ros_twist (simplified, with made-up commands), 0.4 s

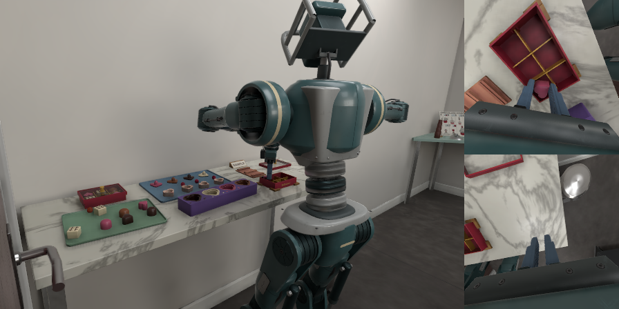R 366 -396 1000, 0 1 -100, 14 -99 -1, 13. L 350 -77 924, 0 0 -100, -77 64 0, 30. Base. Camera -606 690 1331, 83 -50 -25, -51 -86 3

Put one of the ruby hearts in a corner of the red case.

right_twist: {linear: {x: 0.000, y: 0.000, z: 0.000}, angular: {x: 0.00, y: 0.00, z: 0.00}}
right_gripper: {position: 0.013}
left_twist: {linear: {x: -0.002, y: -0.001, z: -0.018}, angular: {x: 0.00, y: 0.00, z: 0.00}}
left_gripper: {position: 0.031}
cmd_vel: {linear: {x: 0.000, y: 0.000}, angular: {z: 0.000}}
